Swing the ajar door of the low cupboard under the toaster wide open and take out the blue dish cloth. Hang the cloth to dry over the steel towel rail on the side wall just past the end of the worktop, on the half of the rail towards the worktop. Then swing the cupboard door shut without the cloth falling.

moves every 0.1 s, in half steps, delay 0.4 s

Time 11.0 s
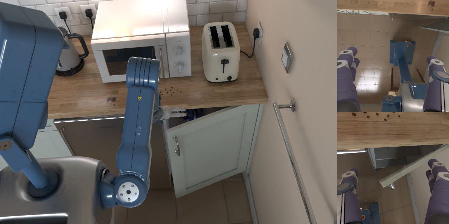C550 R482783477532576557595478477126t500425646i512574647m488574647e472661413 L342675467500600500600500503126t500575645i512426647m488426647e345639384

hold
R502498497
R502498497500500500500
R503500495t500504500i500495500m500495500
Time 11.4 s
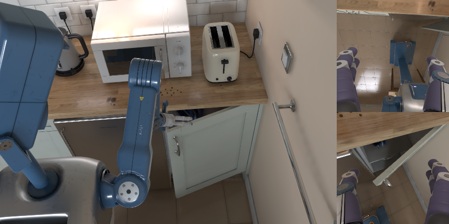C550 R486784473537574556592480466126t500425646i512574647m488574647e472662414 L342675467500600500600500503126t500575645i512426647m488426647e345639384

R507510500500508503500t500512500i500488500m500488500
R511524508498518506500
R514540515499528509500t500510499i500489499m500489499
R516552516499534512500t500507500i500489500m500489500
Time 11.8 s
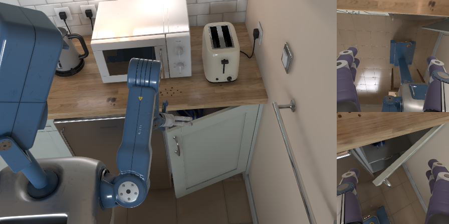C550 R486784474538574556592479466126t500426646i512573647m488573647e472662414 L342675467500600500600500503126t500575645i512426647m488426647e345639384

R514566512499536512500t500506500i500489500m500489500
R511574505500536510500t500506500i500495500m500495500
R508572496499530509500t500506500i500495500m500496500
R508560486500524507500t500507500i500496500m500496500
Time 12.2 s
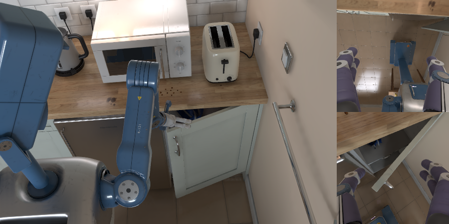C550 R489792477542577548585485449102t500439646i512558647m488558647e469669419 L342675467500600500600500503126t500575645i512426647m488426647e345639384

R515538469500516503500t500499500i500497500m500497500
R524518453498508499500t500509501i500489500m500489500
R535508441495502497500t500503500i500499500m500498500
R542504434491500496500
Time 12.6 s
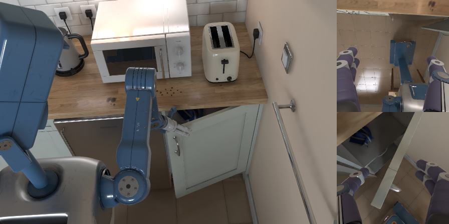C550 R490807478546581537572490431087t500446646i512550647m488551647e465682426 L342675467500600500600500503126t500575645i512426647m488426647e345639384

R554504423487502494500t500502499
R566504422486502492500m500502500
R576506417483504490500
R585506418480504491500
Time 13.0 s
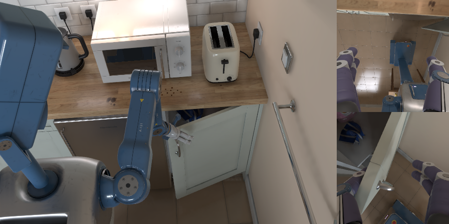C550 R497811466549581532569486429079t500450646i512547647m488546647e472683425 L342675467500600500600500503126t500575645i512426647m488426647e345639384

R592506423479504492500
R598504428477504494500
R602504435477504494500
R606504441476504495500
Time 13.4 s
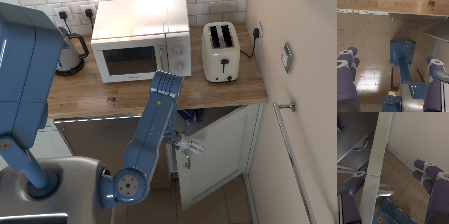C550 R511812452553582522567475430080t500451645i512548647m488547647e492684420 L342676467500600499600500503126t500575645i512426647m488426647e345639384

R613502445473504496500
R614500451475504497500
R611498461476504500500
R607496471477504501500
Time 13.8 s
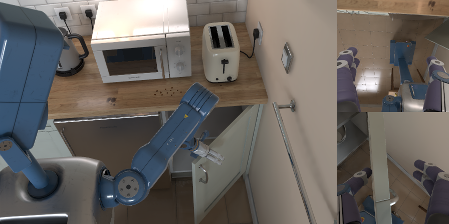C550 R531814439556583508565462434080t500450645i512548647m488547647e516690404 L342675467500600500600500503126t500575645i512426647m488426647e345639384

R597494481479502502500
R586494485480502503500
R580494491482502504500
R571494494485502504500
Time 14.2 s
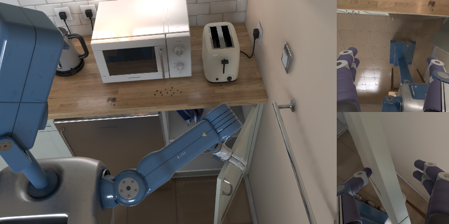C550 R557815432555583490564451440080t500451645i512548647m488547647e527696391 L342675467500600500600500503126t500575645i512426647m488426647e345639384

R561494497488500504500
R551492497490500503500
R541492497492502504500
R535490496493502503500
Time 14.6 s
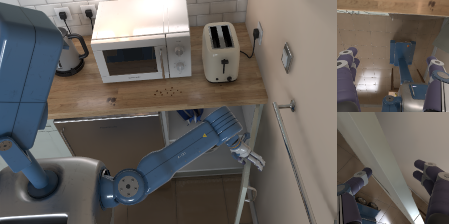C550 R571815431552583480565447445080t500451645i512548647m488547647e526700394 L342675467500600500600500503126t500575645i512426647m488426647e345639384

R523482495494500501500
R514468490
R504442491
R493422490
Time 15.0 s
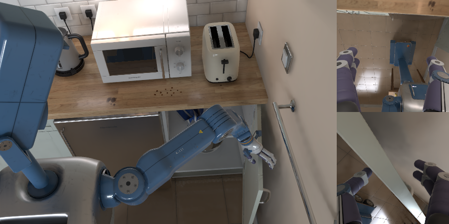C550 R582815433549584475566446449080t500451645i512548647m488547647e523704399 L342675467500600500600500503126t500575645i512426647m488426647e345639384

R474422499502498494500
R455434512505492486500
R434444527512488479500
R421450539516486477500
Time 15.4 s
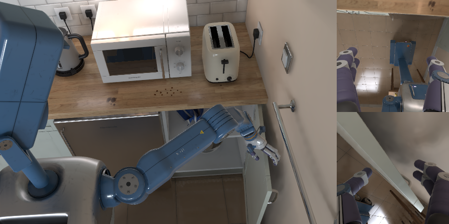C550 R582804435549584475567446449080t500451645i512548647m488547647e526699394 L342675467500600500600500503126t500575645i512426647m488426647e345639384

R417454541521484478500
R413454543524482480500
R417456541527480483500
R419456541529480484500
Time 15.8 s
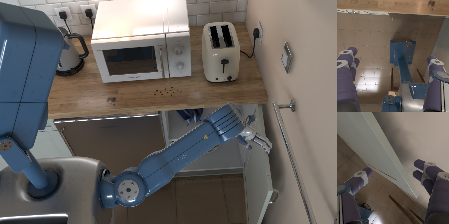C550 R567793444563577489563441450080t500451645i512548647m488547647e526690389 L342675467500600500600500503126t500575645i512426647m488426647e345639384

R425460540530480489500
R428460539530478492500
R432462537531478495500
R433462536531478498500
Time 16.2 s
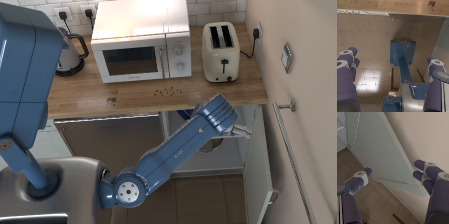C550 R549784456572568514564444447080t500451645i512548647m488547647e521682393 L342675467500600500600500503126t500575645i512426647m488426647e345639384

R436462535532478500500
R438462535532476503500
R441464534531476505500
R442466533531476508500
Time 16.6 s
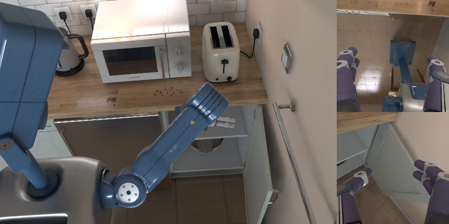C550 R533776467570559541571454446080t500451645i512548647m488547647e514675397 L342675467500600500600500503126t500575645i512426647m488426647e345639384

R446466531530476509500
R446466531529474511500
R448466529527474514500
R449466530526474516500
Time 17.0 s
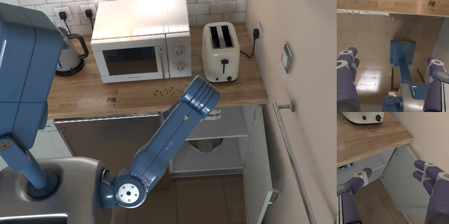C550 R520770475560551562580468449080t500451645i512548647m488547647e510671398 L342675467500600500600500503126t500575645i512426647m488426647e345639384

R453468528524476517500
R458470524523478516500
R470478518517482514500
R483484510510486510500
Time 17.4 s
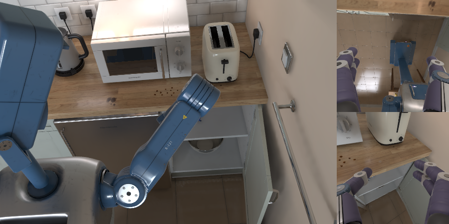C550 R506762484540541582591487462080t500451645i512548647m488547647e510669397 L342675467500600500600500503126t500575645i512426647m488426647e345639384

R493490503
hold
hold
hold
